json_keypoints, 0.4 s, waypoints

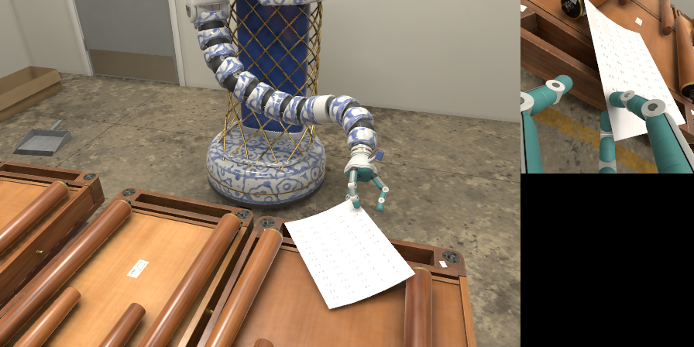R 710 493 142, 87 12 -47, 11 -99 -5, 41, tips 0 -54 146, 10 6 146, -18 10 147. Camera 1622 521 834, -79 -27 -55, -31 95 -2
{"arm": {"points": [605.1, 478.3, 199.0, 706.6, 522.9, 143.8, 713.3, 462.1, 141.0], "thumb": [0.0, -53.9, 146.5], "index": [9.7, 5.8, 146.3], "middle": [-18.0, 10.2, 146.5]}}

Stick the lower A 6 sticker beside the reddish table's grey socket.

{"arm": {"points": [600.6, 485.6, 201.5, 702.0, 530.4, 146.1, 708.7, 469.1, 143.3], "thumb": [0.0, -53.5, 146.5], "index": [9.9, 5.9, 146.4], "middle": [-17.9, 10.1, 146.6]}}
